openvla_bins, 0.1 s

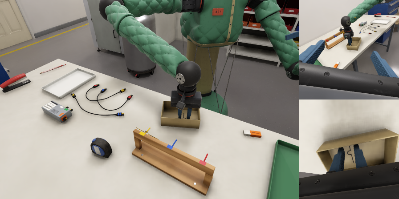R 142 74 756, 5 78 63, -99 -6 15, 23. L 568 -237 676, -95 31 -5, -13 -24 96, 110. Camera 577, -5 -78 -62

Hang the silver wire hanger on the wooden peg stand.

129 132 131 128 128 128 53 128 128 128 128 128 128 255
